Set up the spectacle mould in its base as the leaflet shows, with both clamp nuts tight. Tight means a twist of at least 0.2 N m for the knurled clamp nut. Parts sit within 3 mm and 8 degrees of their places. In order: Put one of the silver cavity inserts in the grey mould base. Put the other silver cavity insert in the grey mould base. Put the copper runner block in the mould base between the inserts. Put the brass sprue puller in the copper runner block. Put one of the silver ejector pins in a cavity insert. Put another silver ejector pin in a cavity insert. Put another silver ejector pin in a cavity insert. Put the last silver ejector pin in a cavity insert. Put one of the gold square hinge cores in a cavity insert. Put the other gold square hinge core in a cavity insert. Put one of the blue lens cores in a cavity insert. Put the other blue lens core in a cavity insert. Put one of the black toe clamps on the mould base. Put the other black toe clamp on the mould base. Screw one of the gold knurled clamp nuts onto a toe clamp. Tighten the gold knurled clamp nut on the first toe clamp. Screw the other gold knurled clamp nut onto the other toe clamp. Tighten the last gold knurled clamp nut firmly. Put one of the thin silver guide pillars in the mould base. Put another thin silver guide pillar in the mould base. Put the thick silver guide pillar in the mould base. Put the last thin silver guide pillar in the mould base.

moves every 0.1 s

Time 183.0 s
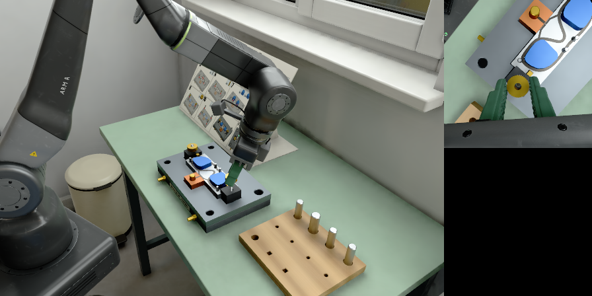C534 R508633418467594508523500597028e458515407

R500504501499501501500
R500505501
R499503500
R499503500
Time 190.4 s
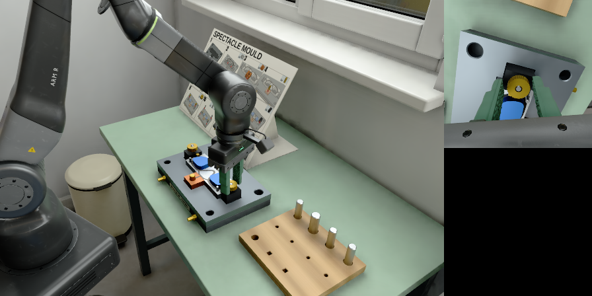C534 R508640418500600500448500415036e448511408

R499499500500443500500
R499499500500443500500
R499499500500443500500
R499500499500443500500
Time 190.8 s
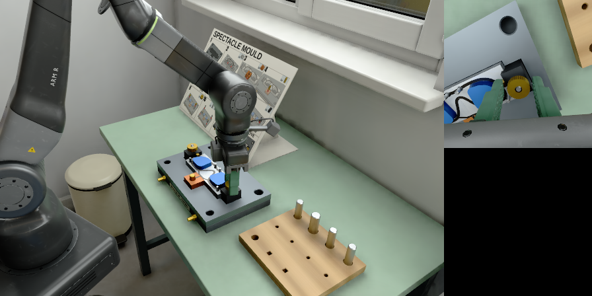C534 R508640418500600500529500404036e448511408

R499500500500443499500
R499500500500443499500
R499499500500443500500
R499499500499444500500
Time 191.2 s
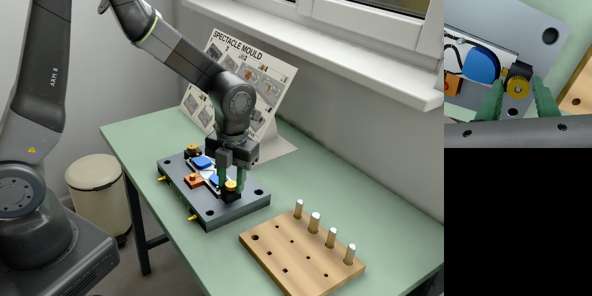C534 R508640418500600500591500458036e448511408

R499499500500444500500
R499499500500443500500
R500499499500443499500
R499500500500443499500
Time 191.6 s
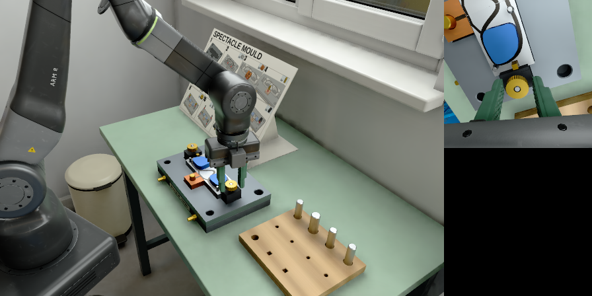C534 R508640418500600500592500539036e448511408

R499500500500443500500
R499500500500443500500
R499499500500443500500
R499499500500449500500
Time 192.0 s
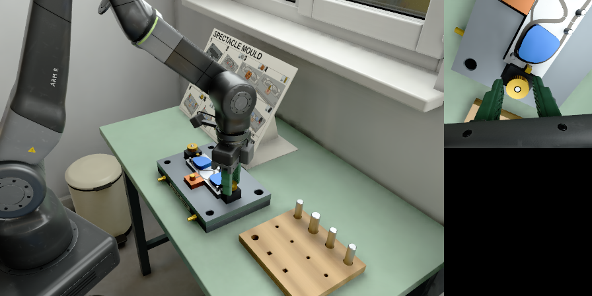C534 R508640418500600500533500594036e449511408

R499499500500459500500
R499499500500473499464
R499499500500488499500
R499500500500497500500
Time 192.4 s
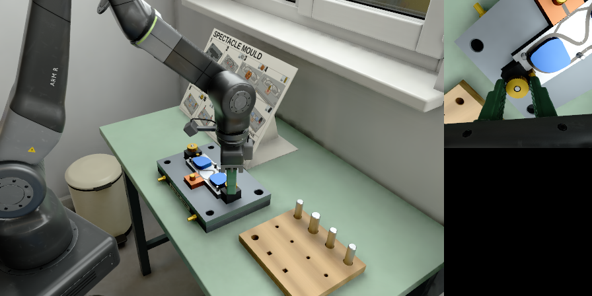C534 R508640418500600500500500600028e448511408

hold
hold
hold
R499500500500507500500
R499500500500520500500
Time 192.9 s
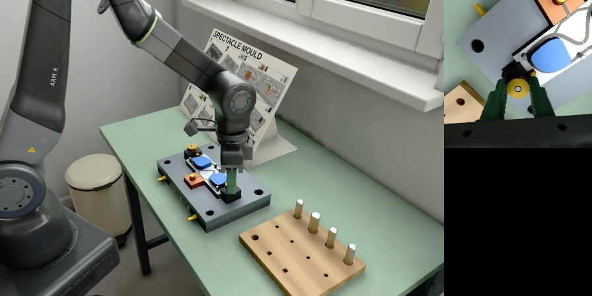C534 R508640418500600500504500600027e448511408

R499500500500534500500
R499500500500547500500
R499500500500554500500
R499500500500556500500
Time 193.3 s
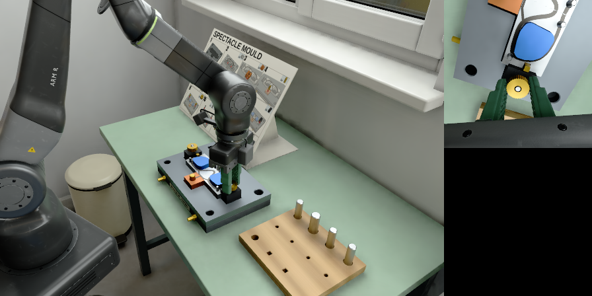C534 R508640418500600500562500578027e448511408

R499500500500557500500
R500500500500557500500
R500500500500557500500
R500500500500557500500
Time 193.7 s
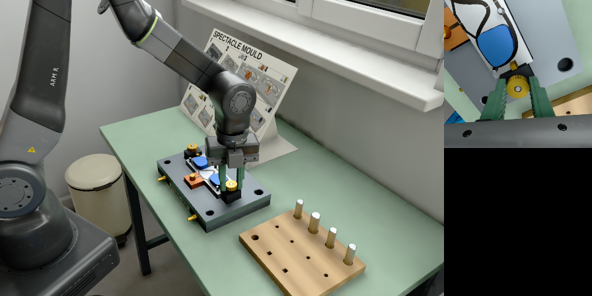C534 R508640418500600500600500506027e448511408

R500500500500556500500
R499500500500556500500
R499500500500557500500
R500500500500557500500
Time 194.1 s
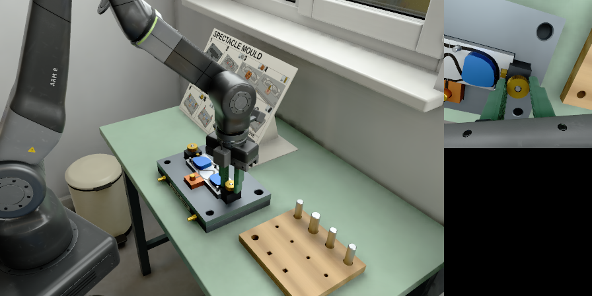C534 R508640418500600500571500430027e448511408

R500500500500557500500
R500500500500557499500
R500500500500557499500
R500500500500557500500
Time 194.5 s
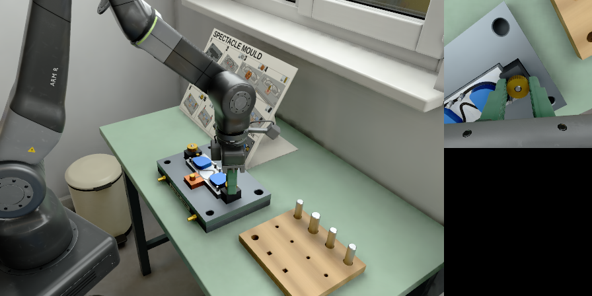C534 R508640418500600500495500400027e448511408

R500500500500557500500
R500500500500556500500
R500500500500556500500
R500500500500557500500
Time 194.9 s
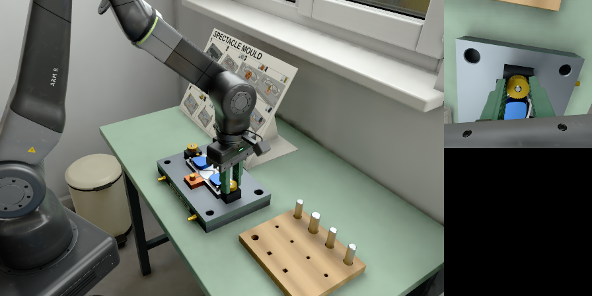C534 R508640418500600500430500428027e449511408

R500500500500557500500
R500500500500557500500
R500500500500557500500
R500500500500557500500
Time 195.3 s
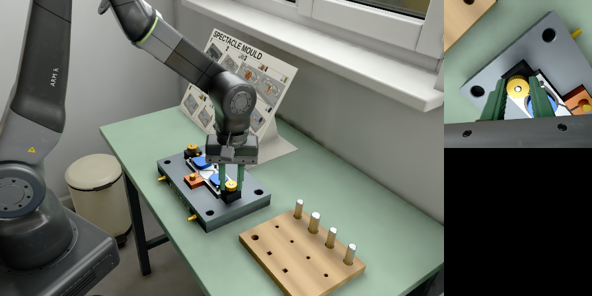C534 R508640418500600500401500515027e449511408

R500500500500551500500
R500500500500541500500
R500500500500527500500
R500500500500512500500
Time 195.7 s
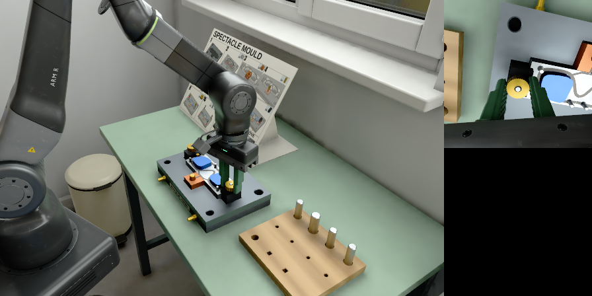C534 R508640418500600500425500566027e449511408

hold
hold
R500500500500500500514
R500500500500500500508
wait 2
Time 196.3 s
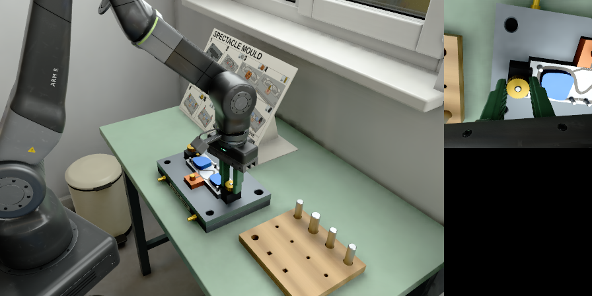C534 R508640418500600500430500571027e449511408

hold
hold
R498499500500498499500
R498499500500487499500
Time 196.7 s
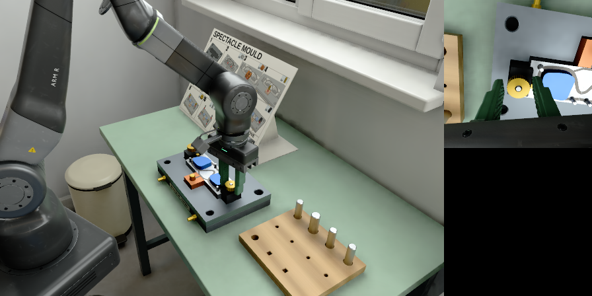C534 R508640418500600500429500570035e449511408

R499498500500473500500
R499499500500459500500
R499499500500449500500
R499499500500444500500
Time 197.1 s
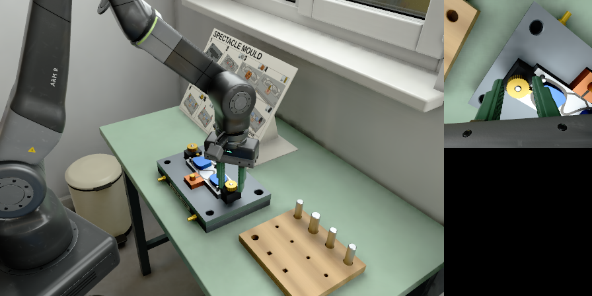C534 R508640418500600500402500522035e448511408

R500499500500443500500
R499500500500444500500
R499500500500444500500
R499500500500443500500
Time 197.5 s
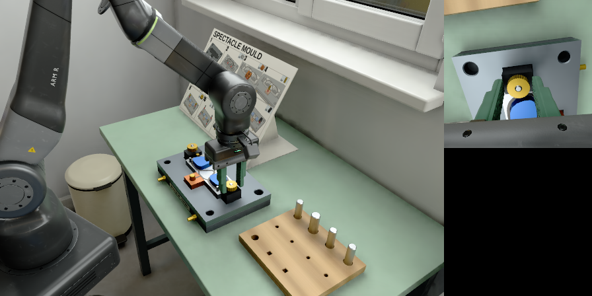C534 R508640418500600500418500443035e448511408

R499499500500443500500
R499499500500443500500
R499499500500443500500
R499500500500443499500
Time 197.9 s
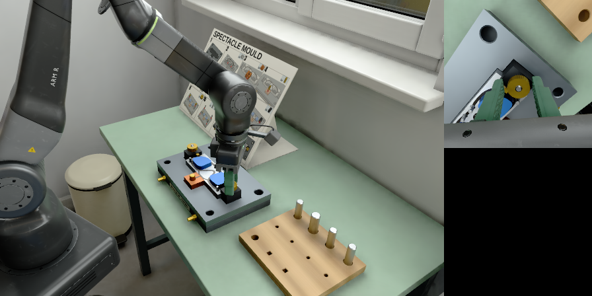C534 R508640418500600500489500401035e448511408

R499500500500443499500
R499499500500443500500
R499499500499443500500
R499499499499444500500
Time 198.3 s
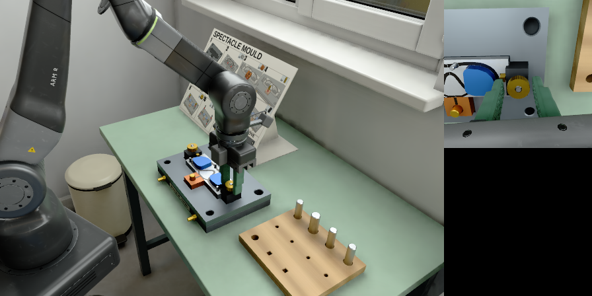C534 R508640418500600500558500419035e448511408

R499499499500444500500
R500499500500443500500
R499500500500443500500
R499500500500443500500
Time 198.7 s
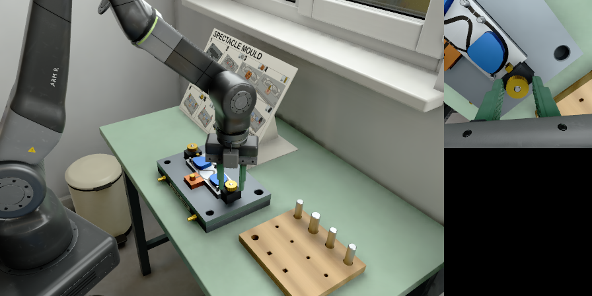C534 R508640418500600500600500499035e449511408

R499500500500443500500
R499499500500443499500
R499499500500443499500
R499499500500443500500
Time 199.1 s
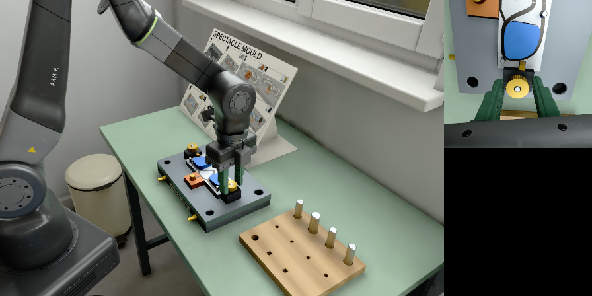C534 R508640418500600500575500567035e448511408

R499500500500445500500
R499500500500454500500
R499499500500466500465
R499499500500481500500
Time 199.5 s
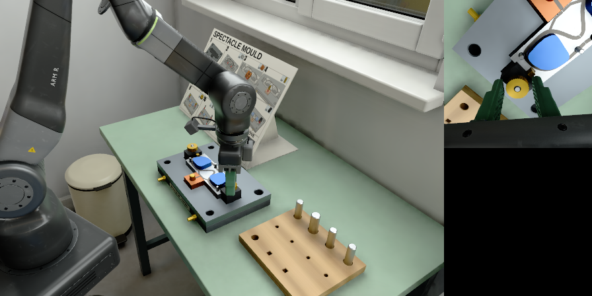C534 R508640418500600500511500599035e449511408

hold
R499499500500499500500
hold
R500499500
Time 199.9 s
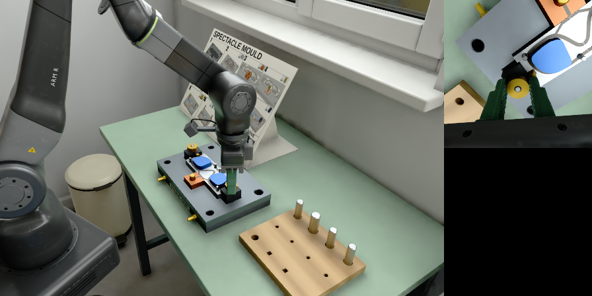C534 R508640418500600500500500600027e449511408

R500499500500502500500
R500499500500513500500
R500499500500527499500
R500499500500541499500
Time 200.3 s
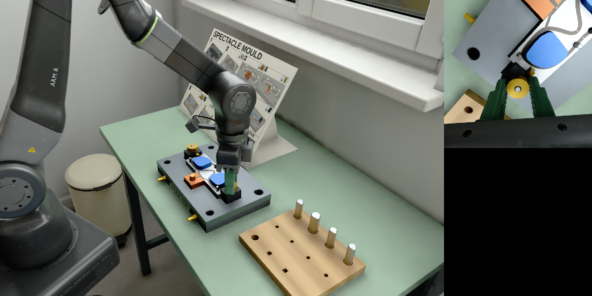C534 R508640418500600500526500596027e448511408

R500499500500551500500
R500499500500556500500
R500499500500557500500
R500499500500557500500
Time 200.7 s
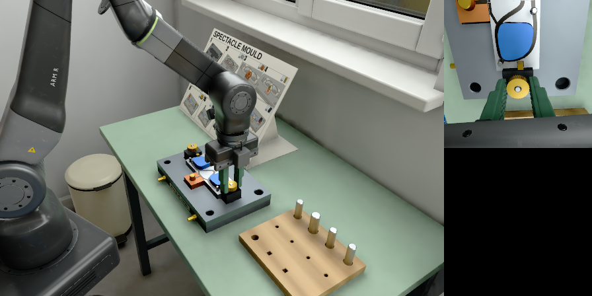C534 R508640418500600500588500547027e449511408

R499499500500557500500
R499499500500557500500
R499499500500557500500
R499499500500557500500
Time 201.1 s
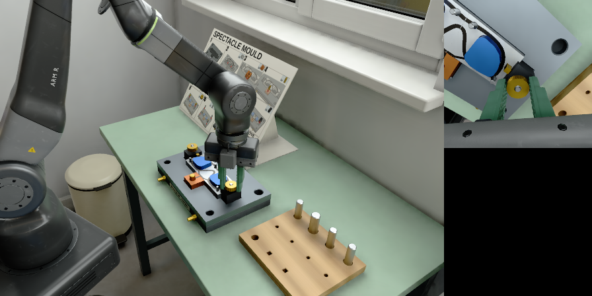C534 R508640418500600500594500465027e449511408

R500499500500557500500
R499499500500557500500
R499499500500557500500
R499499500500557500500
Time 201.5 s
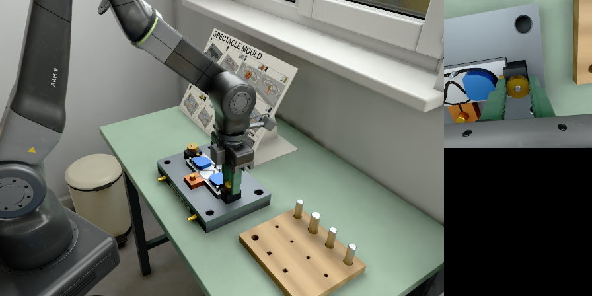C534 R508640418500600500536500407027e449511408

R499499500500557500500
R499499500500557500500
R499499500500557500500
R499499500500557500500
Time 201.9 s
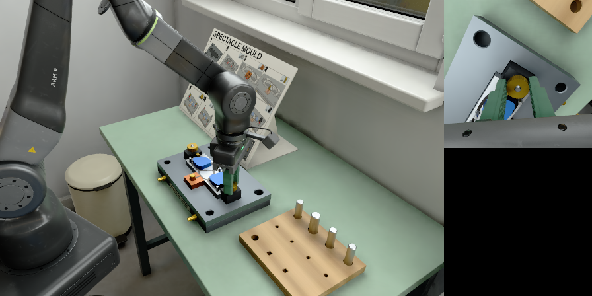C534 R508640418500600500455500411027e449511408

R500499500500557500500
R500499500500557500500
R500499500500557500500
R500499501500557500500
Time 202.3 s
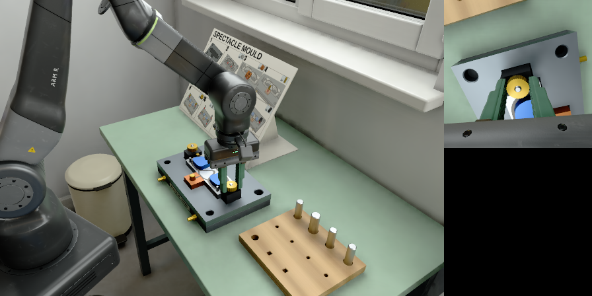C534 R508640418500600500407500464027e449511408

R500499501500557500500
R500499501500557500500
R500499500500555500500
R500499500500546500500
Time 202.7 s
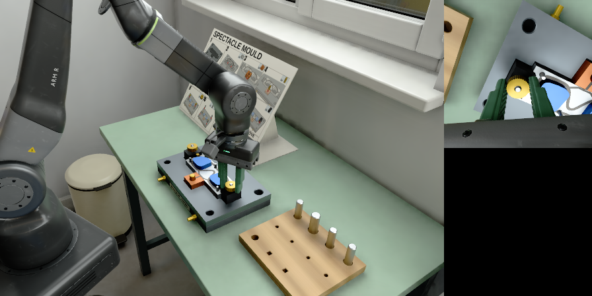C534 R508640418500600500411500545027e449511409

R500499500500535500500
R500499500500520500500
hold
hold
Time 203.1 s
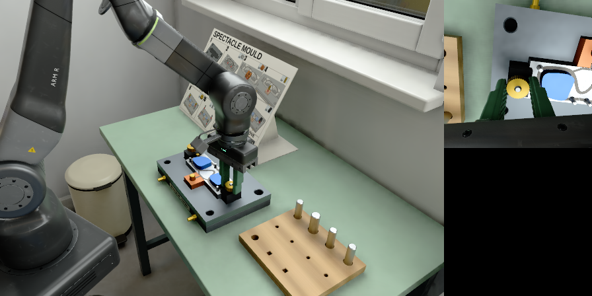C534 R508640418499600500430500572027e449511409

hold
R500499500500499499515
R500499500500499499508
hold
R500499500500500500500
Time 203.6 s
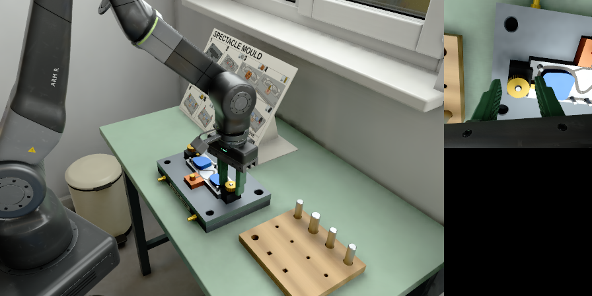C534 R508640418500600500430500571041e449511408

hold
hold
R499500500500493500500
R499500500500481500500
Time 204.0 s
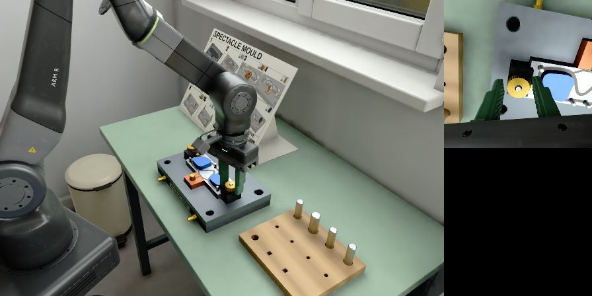C534 R508640418500600500425500566035e449511409

R499499500500466500500
R499499500500453500500
R499499500500446500500
R499500500500444500500
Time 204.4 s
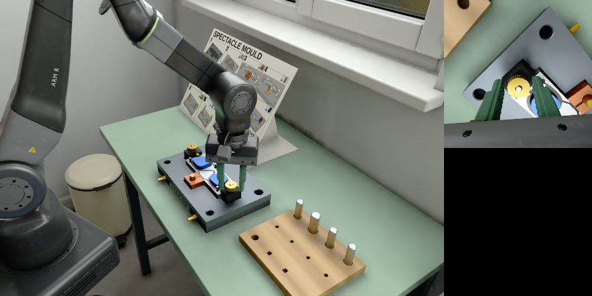C534 R508640418500600500400500502035e449511409

R499499500500443500500
R499499500500443500500
R499499500500443500500
R499500500500443500500
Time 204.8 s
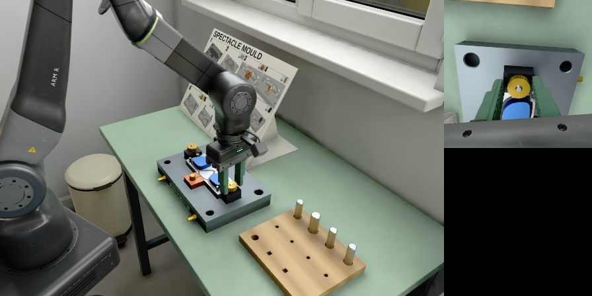C534 R508640418500600500432500427035e449511409

R499500500500443500500
R499499500500443500500
R499499500500444500500
R499499500500444500500
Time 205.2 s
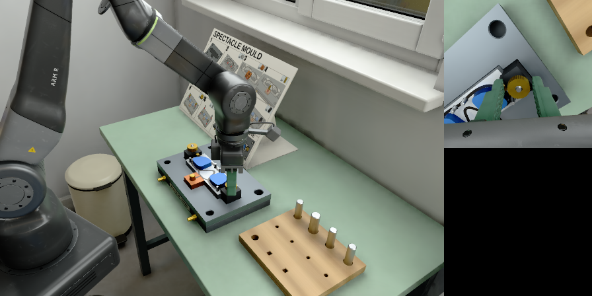C534 R508640418500600500508500400035e449511409

R499500500500443500500
R499500500500443500500
R499499499500443500500
R499499499500443500500
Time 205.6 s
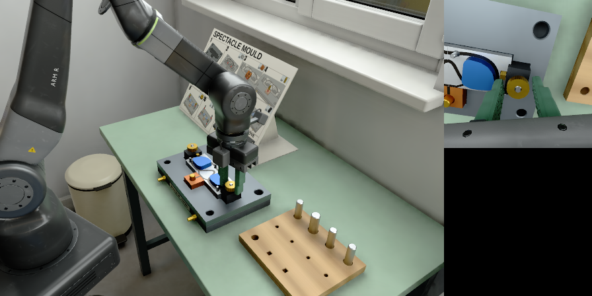C534 R508640418500600500573500432035e449511408

R499499500500443500500
R499500500500443500500
R499499500500443499500
R499499500500444499500
